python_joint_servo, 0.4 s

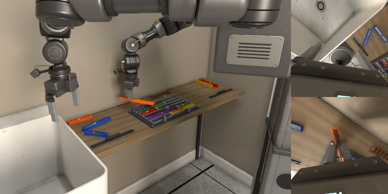R joints 67 30 -95 70 -65 -22 -61, 577 -303 74, 12 -10 -99, 14 -98 12, 18. L joints 92 15 -112 71 -70 9 147, 608 177 225, 0 0 -100, 0 -100 0, 110. Torso joints 845. Base. Camera 99 782 597, 31 -86 -41, -94 -33 -2
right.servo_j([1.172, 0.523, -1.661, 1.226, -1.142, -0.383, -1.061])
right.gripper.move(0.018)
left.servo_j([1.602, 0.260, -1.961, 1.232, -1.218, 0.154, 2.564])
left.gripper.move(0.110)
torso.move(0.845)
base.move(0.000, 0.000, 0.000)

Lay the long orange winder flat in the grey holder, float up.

right.servo_j([1.102, 0.656, -1.563, 1.337, -1.195, -0.352, -0.604])
right.gripper.move(0.010)
left.servo_j([1.605, 0.261, -1.960, 1.235, -1.220, 0.154, 2.566])
torso.move(0.844)
